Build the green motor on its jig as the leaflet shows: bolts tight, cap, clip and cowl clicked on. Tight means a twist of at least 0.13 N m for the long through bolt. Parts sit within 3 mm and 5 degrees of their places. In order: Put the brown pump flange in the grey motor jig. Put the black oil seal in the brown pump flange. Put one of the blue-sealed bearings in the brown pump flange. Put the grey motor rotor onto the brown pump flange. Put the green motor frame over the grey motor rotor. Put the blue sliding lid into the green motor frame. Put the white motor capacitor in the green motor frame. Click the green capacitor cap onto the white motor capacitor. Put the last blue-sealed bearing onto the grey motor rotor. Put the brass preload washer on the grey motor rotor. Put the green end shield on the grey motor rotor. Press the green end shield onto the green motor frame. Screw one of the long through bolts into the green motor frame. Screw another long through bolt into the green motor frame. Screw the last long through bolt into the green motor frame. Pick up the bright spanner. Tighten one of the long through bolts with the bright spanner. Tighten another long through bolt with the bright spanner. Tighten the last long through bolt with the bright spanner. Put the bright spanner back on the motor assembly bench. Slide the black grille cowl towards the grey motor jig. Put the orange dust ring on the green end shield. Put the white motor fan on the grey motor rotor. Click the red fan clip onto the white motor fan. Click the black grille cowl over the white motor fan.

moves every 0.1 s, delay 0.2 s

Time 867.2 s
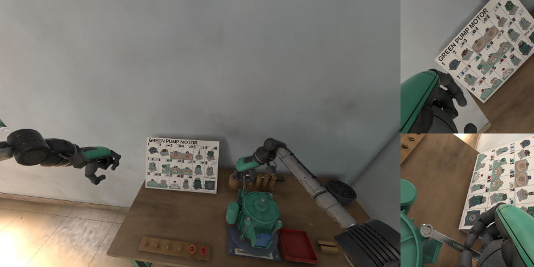C533 R546636359512599496405512528000t518535606i519555608m506545563r490543556l479542553e580582276 L421595333500600500469500405015t517474606i518432608m506456574r490460566l479461559e372522240

Rl500500502
hold
hold
Rl500500502
hold
hold
Rl500500502
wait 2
Rl500500501
Rl501500502
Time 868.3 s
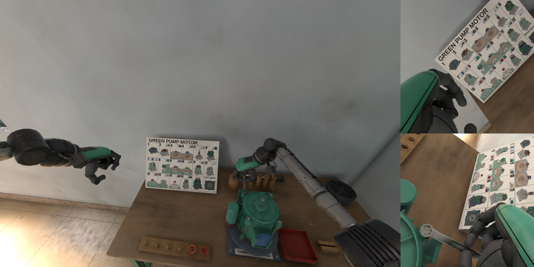C533 R546636359512599496405512528000t518535606i519555608m506545563r490543556l478541559e580582276 L421595333500600500469500405015t517474606i518432608m506456574r490460566l479461559e372522240

Rl500500502
Rl500500502
Rl500500502
Rl500500502
Rl500500502
Rl500500502
hold
hold
Rl501499500
Rl501500501
Rl501500502
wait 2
Rl501500501
hold
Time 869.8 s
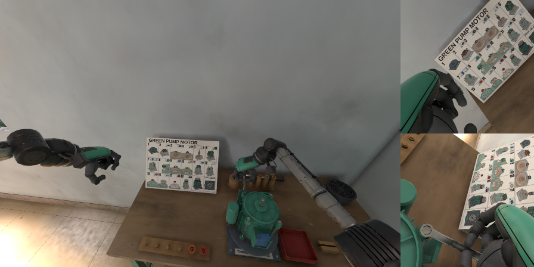C533 R546636359512599496405512528000t518535606i519555608m506545563r490544556l479541566e580582276 L421595333500600500469500405015t517474606i518432608m506456574r490460566l479461559e372522240

hold
hold
R500499500500499500500
R500499500500498500500
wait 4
